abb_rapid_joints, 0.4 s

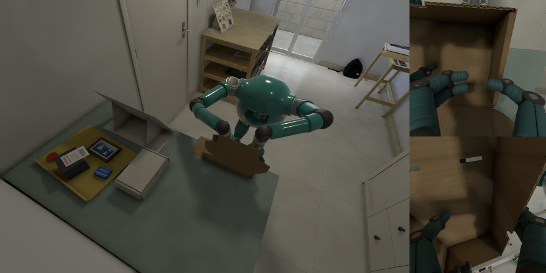R joints 109 49 -54 87 -72 96 69, 510 -32 885, -24 33 -91, -96 2 27, 100, tips 0 -59 145, 12 59 147, -12 58 146. L joints 150 50 -111 83 -56 78 145, 561 80 920, 1 -1 -100, -3 100 -1, 28, tips 0 23 128, 12 -22 130, -12 -22 130. Torso joints 328. Base. Camera 1229 69 1794, -61 -25 -75, -45 89 7
T_ROB_R: MoveAbsJ [109.1,48.8,-54.0,86.6,-72.2,95.6,69.1], vmax, fine, tool0;
T_ROB_R: g_MoveTo 100.4;
T_ROB_R: Set_thumb [0.0,-59.3,144.9];
T_ROB_R: Set_index [11.5,58.7,146.7];
T_ROB_R: Set_middle [-11.5,57.7,146.3];
T_ROB_L: MoveAbsJ [150.3,50.1,-110.5,83.4,-56.0,77.7,145.3], vmax, fine, tool0;
T_ROB_L: g_MoveTo 28.2;
T_ROB_L: Set_thumb [0.0,22.8,127.9];
T_ROB_L: Set_index [11.5,-22.5,130.2];
T_ROB_L: Set_middle [-11.5,-22.5,130.4];
Set_torso [328.0];
Set_base [0.0,0.0,0.0];

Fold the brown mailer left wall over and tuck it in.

T_ROB_R: MoveAbsJ [108.6,47.8,-54.7,84.7,-71.5,96.5,68.5], vmax, fine, tool0;
T_ROB_R: g_MoveTo 97.2;
T_ROB_R: Set_thumb [0.0,-57.6,145.8];
T_ROB_R: Set_index [11.5,58.4,147.0];
T_ROB_R: Set_middle [-11.5,56.1,146.6];
T_ROB_L: MoveAbsJ [149.8,49.6,-112.3,83.9,-55.7,75.5,145.0], vmax, fine, tool0;
T_ROB_L: g_MoveTo 31.1;
T_ROB_L: Set_thumb [0.0,25.0,131.5];
T_ROB_L: Set_index [11.5,-23.3,130.9];
T_ROB_L: Set_middle [-11.5,-23.4,131.1];
Set_torso [326.4];
Set_base [-0.1,0.0,0.0];
